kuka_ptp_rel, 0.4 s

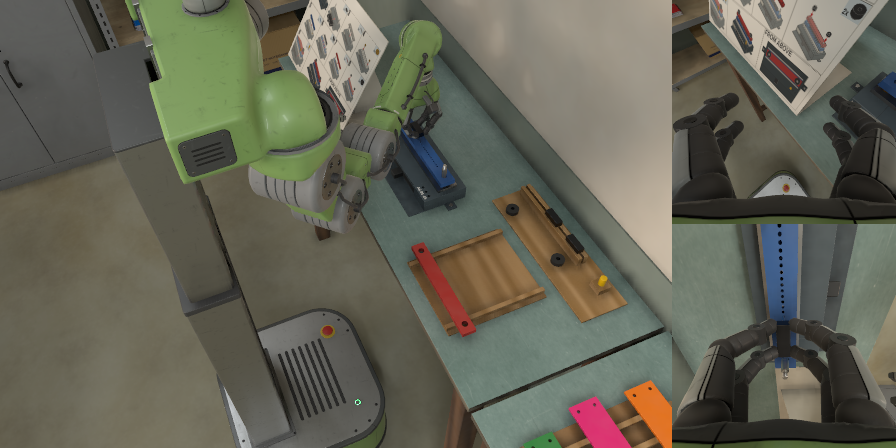R joints -45 26 38 42 130 134 -5, 468 186 949, 0 0 -100, -100 1 0, 10, tips 18 -14 146, 18 12 146, -18 13 146, -18 -13 146. L joints -44 -62 16 140 88 119 -41, 254 307 955, 50 61 -62, 77 -64 0, 101, tips 18 59 146, 18 -58 147, -18 -58 146, -18 59 147. Torso joints 759. Base. Camera -43 -822 1999, 16 60 -78, 93 -36 -8

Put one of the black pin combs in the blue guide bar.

R: PTP_REL {A1 -0.04, A2 0.13, A3 -1.61, A4 0.46, A5 1.22, A6 -1.78, A7 1.25}
R: GRIP(0.0)
L: PTP_REL {A1 0.07, A2 0.02, A3 0.00, A4 0.00, A5 0.04, A6 -0.06, A7 -0.03}
L: GRIP(101.2)
